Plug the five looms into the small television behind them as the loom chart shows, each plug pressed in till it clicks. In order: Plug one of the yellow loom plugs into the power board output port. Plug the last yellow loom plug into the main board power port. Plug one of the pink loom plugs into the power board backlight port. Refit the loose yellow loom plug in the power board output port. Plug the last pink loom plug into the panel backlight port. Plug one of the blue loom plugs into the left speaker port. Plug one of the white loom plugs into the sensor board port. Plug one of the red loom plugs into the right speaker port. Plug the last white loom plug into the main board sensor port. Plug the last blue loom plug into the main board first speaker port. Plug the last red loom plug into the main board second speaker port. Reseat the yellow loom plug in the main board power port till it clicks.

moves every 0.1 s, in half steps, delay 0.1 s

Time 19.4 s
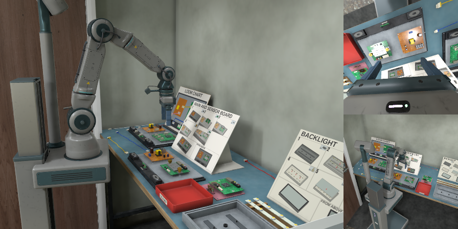C513 R496602624500600500480500598110e428495594

hold
B499500498
B497500491
B494500481
B490500470
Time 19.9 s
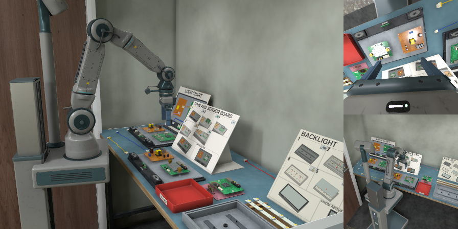C513 R496602623500600500481500598110e428495594

R499500497 B487500461
B484501453
B482501445
R501500498 B479501438
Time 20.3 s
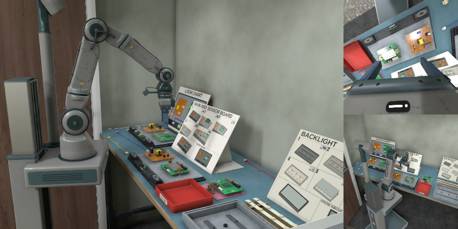C513 R494602609500600500492500600110e424495589

B477501432
B474502426
B473502421
B472502418
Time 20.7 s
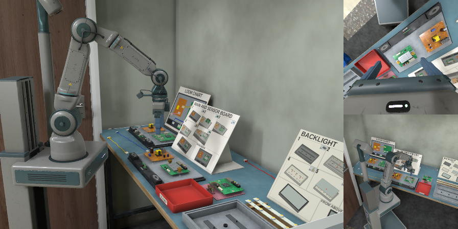C513 R488602586500600500512500599110e416495581

B471502416
R500500500 B471503413
B471503412
B471503414
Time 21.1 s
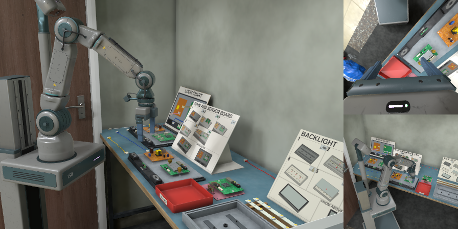C513 R474602561500600500536500593110e403495574

R500500500 B471503418
B472502420
B474502424
B475502429
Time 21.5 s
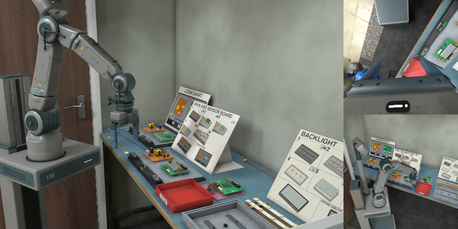C513 R456602541500600500557500582110e389495570

B477502434
B480502442
B483501449
B485501457
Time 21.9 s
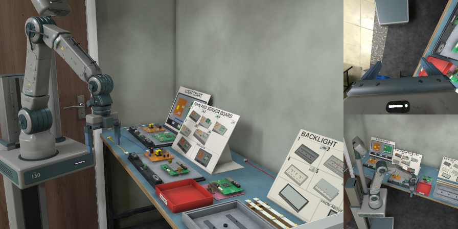C513 R438602528500600500571500570110e377495569

R502500501 B488501465
B491501474
B495501484
R502500501
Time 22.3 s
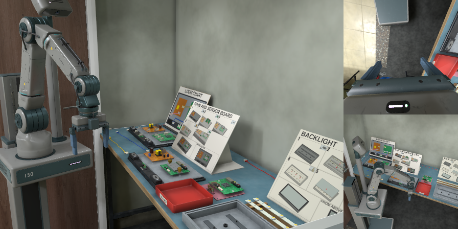C513 R428602524500600500577500563110e371495570

B499501502
B497501509
B495501518
B493501528
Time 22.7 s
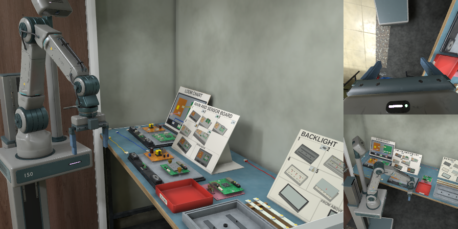C513 R429602525500600500577500564110e370495570

R502500501 B491500536
B488500543
B486500550
R499500502 B485500557
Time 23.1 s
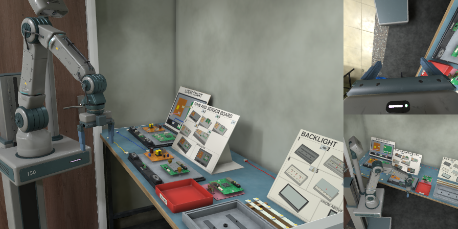C513 R433602537500600500570500571110e370495576

B484500564
B482499570
B480499576
R499498502 B478499581
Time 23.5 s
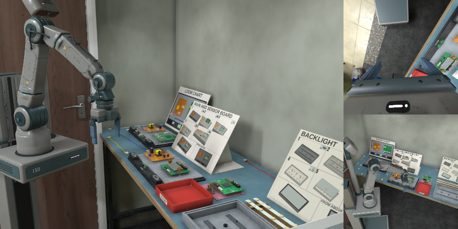C513 R437602559500600500557500582110e369495585

B477499585
B477498589
R500500500 B476498593
B475498594
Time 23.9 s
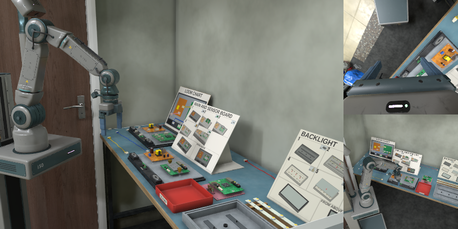C513 R437602588500600500537500593110e365495598

B475498595
B475497597
R500500500 B475497596
B474497594
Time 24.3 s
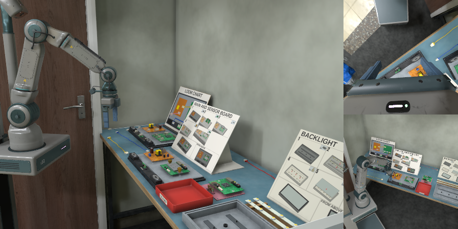C513 R429602620500600500512500599110e357495611

B475497591
B476497589
B477497585
B478498580
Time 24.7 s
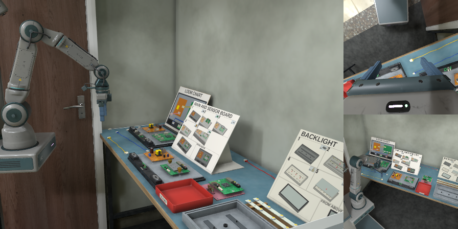C513 R414602648500600499487501599110e346495622

B479498575
B480498570
B481498565
B483498559
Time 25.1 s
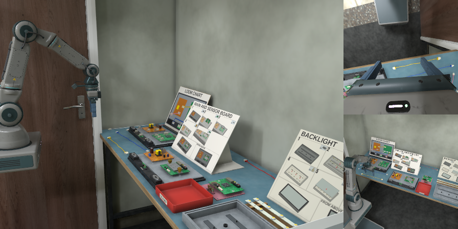C513 R396602668500600500466501594110e334495628

R501500498 B485498552
B487498545
B489499537
R501500498 B491499530
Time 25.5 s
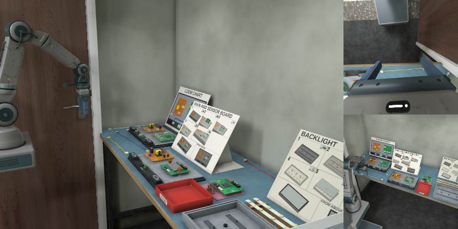C513 R381602679500600500453501588110e325495631

B494499524
B496499517
R503500499 B498499510
B502499503
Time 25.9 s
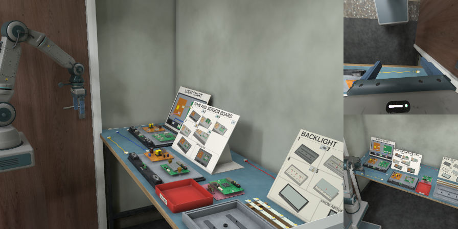C513 R374602683500600500447500585110e321495632

B510499501
B522499501
B535499504
B546499507
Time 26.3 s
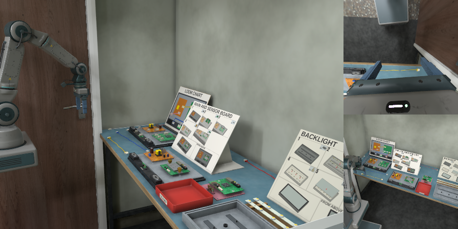C513 R379601686501600500448500585110e324495634

B554500509
B561500509
B566500509
B569501507
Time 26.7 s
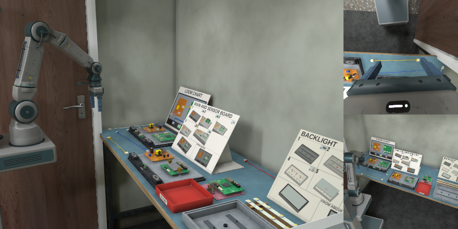C513 R398601699500600500447500585110e342495645

B570501508
B568501507
B564501505
B557501505
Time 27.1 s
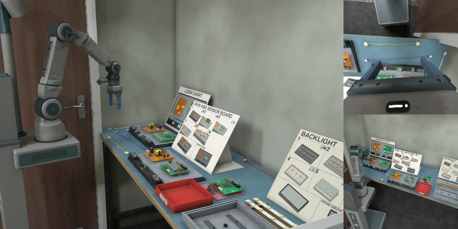C513 R421602715500600500446500584110e366495661

B549501504
B539501503
B528501502
B516501501
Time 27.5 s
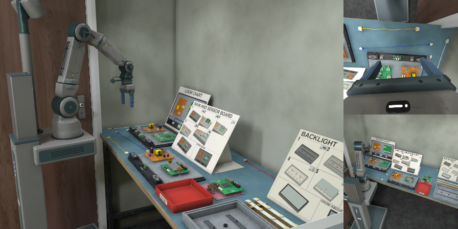C513 R437602727500600500445500584110e383495673

hold
hold
hold
hold
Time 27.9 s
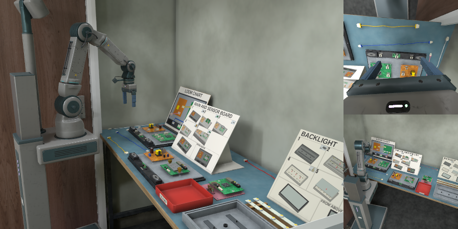C513 R438602728500600500445500583110e387495675

hold
hold
hold
hold
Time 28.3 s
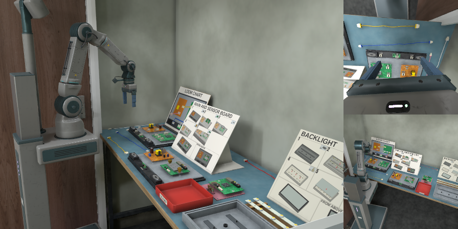C513 R438602728500600500445500584110e387495675

R501506491497494498495 B500500500
R503514478491484496482
R503528459483472493500
R504538443477460492481
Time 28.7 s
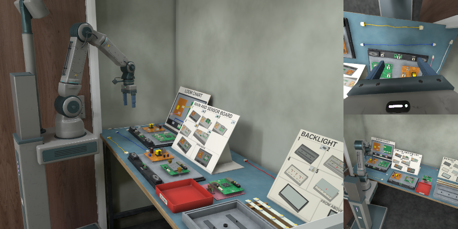C513 R439604725502600495439505579092e387495675

R505550427468448493500
R508556416463440495484
R507562413459438497500
R505562412457440500487
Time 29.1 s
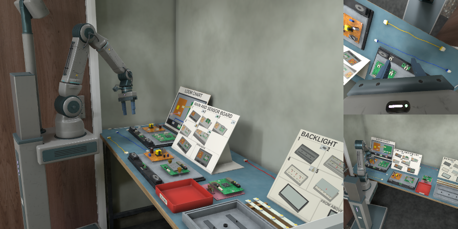C513 R440614709512596476415523548057e389496678

R504562411453442502500
R504562411452442507492
R504562411450446510500
R502562410448448513496
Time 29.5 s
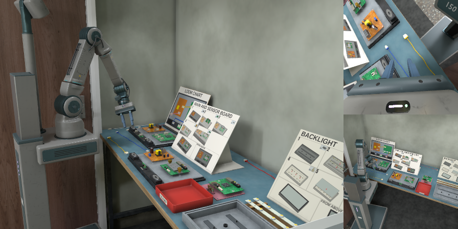C513 R441627691525585453404528500036e395500686

R498558410448452516500
R494554412452458518500
R492546422458468516500
R492540440468476512500
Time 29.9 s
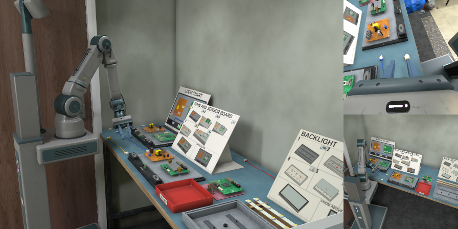C513 R441639673534568435408509462032e406511701

R493528464481486507500
R496520481491492503500
hold
R501504498
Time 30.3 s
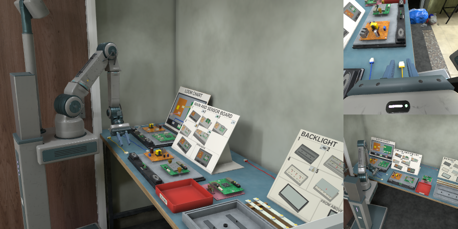C513 R440645666537561431412500452032e411520710

R500500500
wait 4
R501512496
R503524492
R504534491
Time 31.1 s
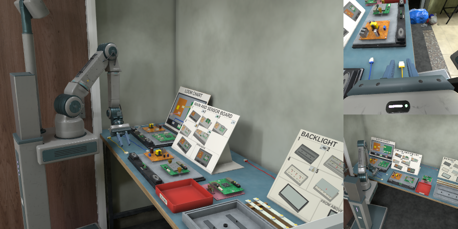C513 R440646666538561431412500452032e412522711

R502536494
R501530496
R500520500
R502510501
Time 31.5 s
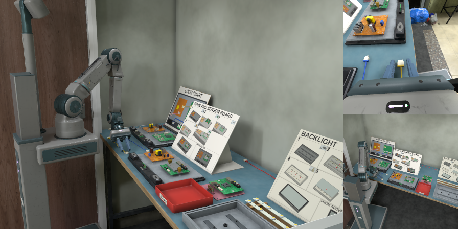C513 R441652665537561430412500453032e416529716

R500504500
hold
hold
R500500500500500500468
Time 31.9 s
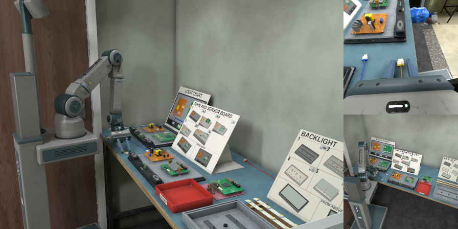C513 R441654665538561431412500452032e417531717

hold
hold
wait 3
R502492504502500501500
R506484509503500502500
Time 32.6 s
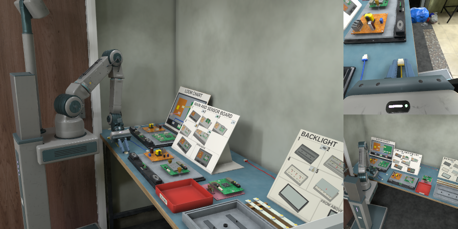C513 R441654665538561431412500452019e417531717

R518474527511500505500
R533468548521498509500
R551464575531498515500
R561464596541496522500
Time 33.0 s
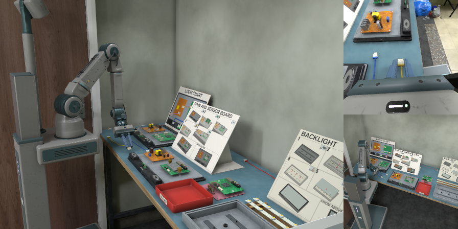C513 R445648672535570437412500452019e414522709

R564464610547494527500
R561466617552490527500
R555468623555490529500
R551472625558492532500
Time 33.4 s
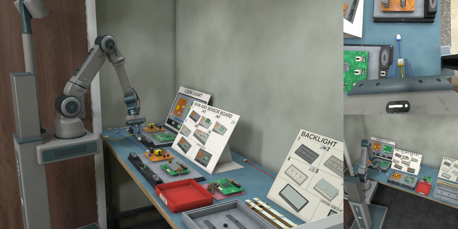C513 R458641695522591466415501448019e414510690

R550478624560496533500
R549484626560500533500
R547488627560506533500
R546490626559508534500
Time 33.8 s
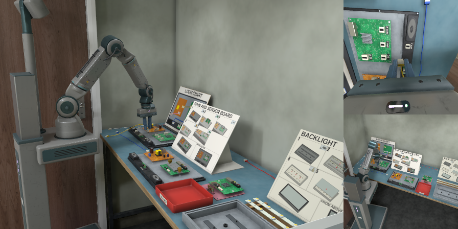C513 R468636720500600505415503447019e425513674

R544494623559510534500
R541498619557512533500
R535504600547512527500
R524510576536510522500
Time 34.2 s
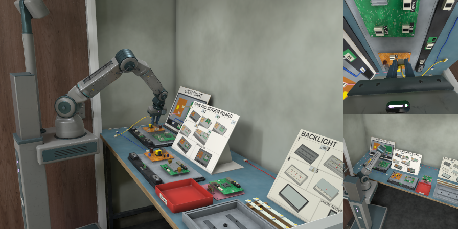C513 R476635745480588543411502454019e445530662

R511514548522508514500
R503516524512504508500
R499510509
hold
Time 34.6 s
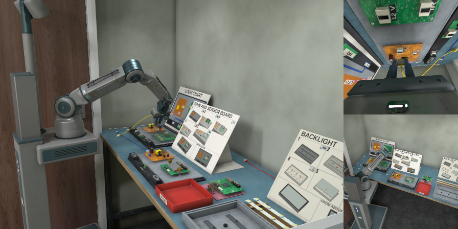C513 R479638754475579556409501458019e453543659

hold
hold
hold
hold
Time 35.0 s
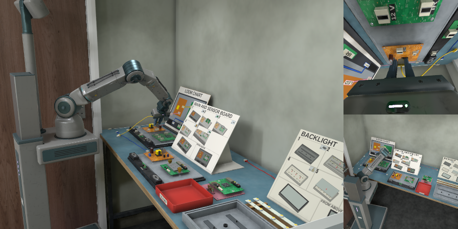C513 R479638754475579556409501458019e453544659

hold
hold
R502508501
R502514501
R502520501
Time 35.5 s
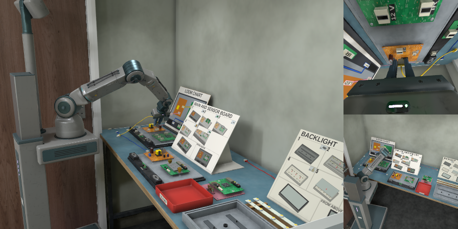C513 R479638754475579556409501458019e453544659

R502520501
R502518501
R502512501
R500510500
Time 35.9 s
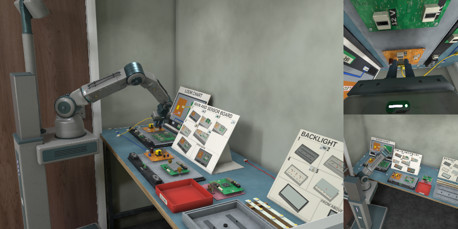C513 R479642754475579556409501458019e455547660

R498512499
R497516501
R497524501
R497532501
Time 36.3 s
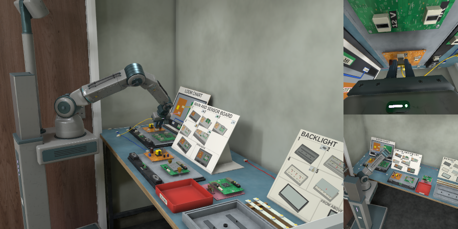C513 R479643754475578557409501458019e455548660

R497536501
R497530501
hold
R497522505
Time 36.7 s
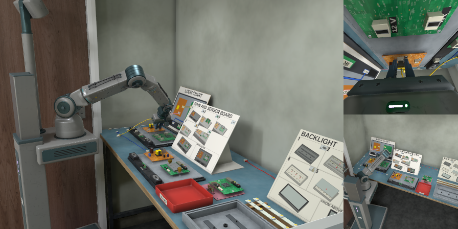C513 R480645753475578557409501458019e456550659

hold
hold
hold
R497524505
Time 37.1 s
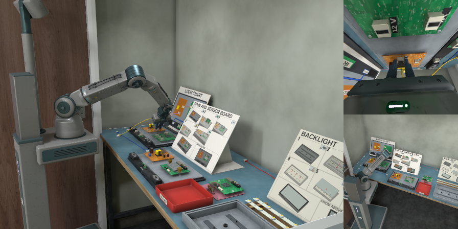C513 R480645753475578557409501458019e456551659

hold
R497526505
hold
R497526505
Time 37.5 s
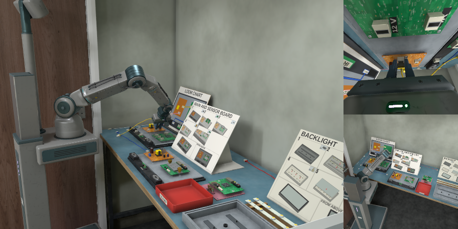C513 R480646753474578557409501458019e456551659

hold
hold
R497508505
R497490505
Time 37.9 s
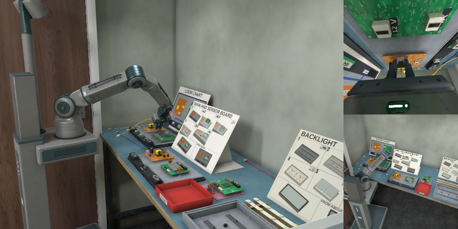C513 R480646753474578557409501458019e456551659

R497474505
R496460502
R497464498
R498474499
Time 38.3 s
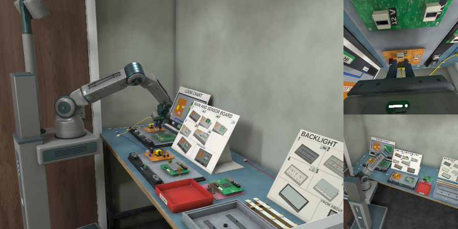C513 R479641754475579556409501458019e454546660

R499488497
hold
hold
R499500502
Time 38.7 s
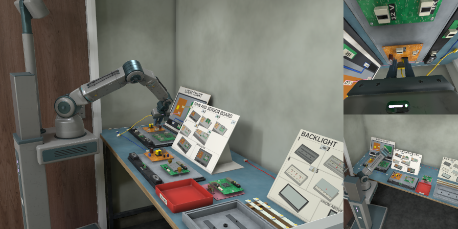C513 R479638754475579556409501458019e453544659

hold
hold
hold
R503508499
